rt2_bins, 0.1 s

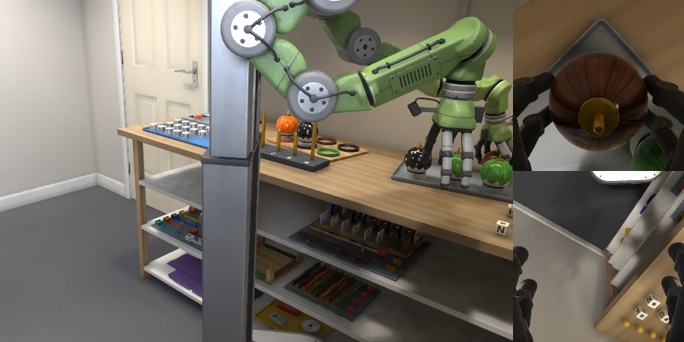R 349 -169 206, 0 0 -100, 0 100 0, 126, tips 18 -74 147, 18 74 147, -18 74 147, -18 -74 147. L 704 387 70, 27 12 -95, 38 -92 -1, 82, tips 18 49 147, 18 -49 147, -18 -49 147, -18 49 147. Base. Camera 50 -1043 478, -10 94 -33, 99 12 4

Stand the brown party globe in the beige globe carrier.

0 128 128 128 128 128 128 0 128 128 128 128 128 128 128 128 128 128 128 128 128 128 129 128 128 128 124 128 126 128 128 130 128 128 130 128 128 126 128 128 128 128
